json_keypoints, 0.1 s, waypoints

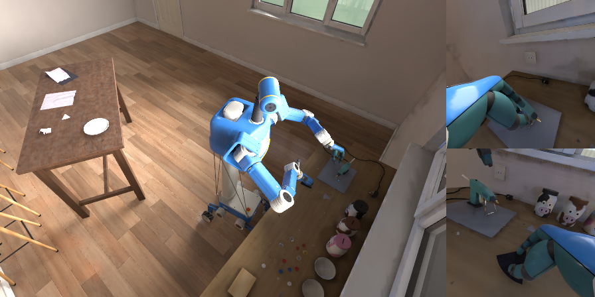R 463 54 -6, 7 44 -89, 99 -17 0, 15, tips 16 26 124, 15 68 125, 6 43 74. L 580 190 151, 34 -34 -87, -71 -71 0, 8, tips 15 -30 124, 15 -63 126, 6 -44 74. Base. Camera 420 -993 1362, -34 56 -76, 86 52 0
{"right": {"points": [453.8, 0.4, 100.8, 445.5, 56.6, -6.4, 479.9, 50.6, -6.5], "thumb": [15.6, 25.6, 124.2], "index": [15.3, 67.6, 125.4], "middle": [6.3, 43.4, 74.3]}, "left": {"points": [538.4, 230.7, 256.1, 569.4, 179.6, 151.1, 589.6, 199.7, 151.1], "thumb": [14.8, -30.0, 124.0], "index": [15.3, -63.3, 125.6], "middle": [6.1, -43.6, 74.4]}, "base": [0.0, 0.0, 0.000]}

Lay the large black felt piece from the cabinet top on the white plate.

{"right": {"points": [453.4, 1.4, 95.0, 445.6, 56.8, -12.5, 480.0, 50.8, -12.5], "thumb": [15.4, 25.2, 124.7], "index": [14.4, 68.1, 125.5], "middle": [6.2, 44.1, 74.4]}, "left": {"points": [536.6, 230.6, 255.4, 569.2, 179.6, 150.9, 589.2, 199.5, 151.2], "thumb": [14.5, -30.2, 124.9], "index": [15.0, -64.0, 125.7], "middle": [6.0, -43.6, 74.7]}}
